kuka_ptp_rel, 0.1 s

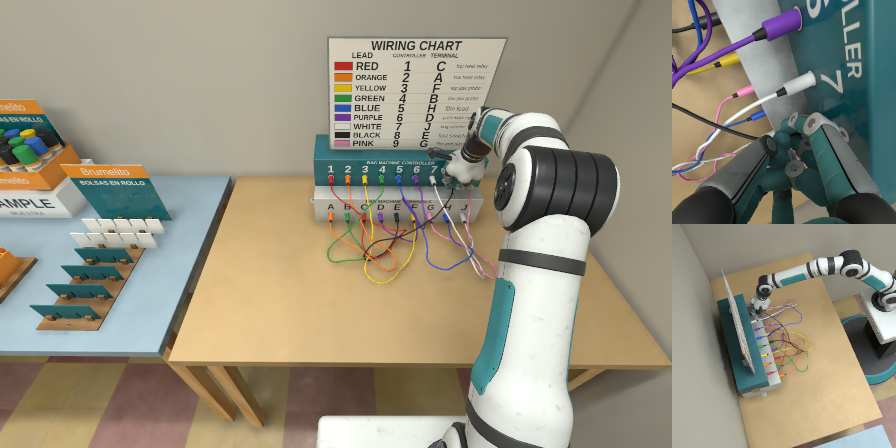R joints 14 39 72 5 53 57, 755 -162 976, 29 -1 -96, 26 -96 9, 14, tips 0 25 105, 11 -8 145, 4 7 146, 5 -10 125, 23 10 79. Torso joints 608. Base. Head 0 45. Camera 24 186 1557, 71 0 -71, 0 -100 0

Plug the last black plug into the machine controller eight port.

GRIP(20.2)
